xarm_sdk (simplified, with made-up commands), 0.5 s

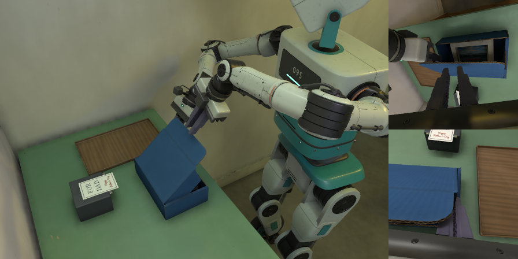R 538 -154 109, 62 15 -77, 15 -99 -7, 2. L 471 -44 243, 33 -32 -89, -10 92 -37, 16. Base. Camera 722 734 895, -25 -74 -63, -95 32 0
right.set_servo_cartesian([537.8, -153.7, 108.8, -175.0, -39.4, 5.4])
right.set_gripper_position(15)
left.set_servo_cartesian([471.4, -43.9, 243.1, -157.4, 16.0, -167.1])
left.set_gripper_position(108)
base.move(0.0, 0.0, 0.0)

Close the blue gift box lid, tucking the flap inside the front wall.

right.set_servo_cartesian([538.7, -153.5, 108.7, -174.9, -39.9, 5.3])
right.set_gripper_position(148)
left.set_servo_cartesian([469.5, -59.5, 222.3, -154.8, 15.8, -167.4])
left.set_gripper_position(88)
base.move(0.1, 0.1, 0.0)
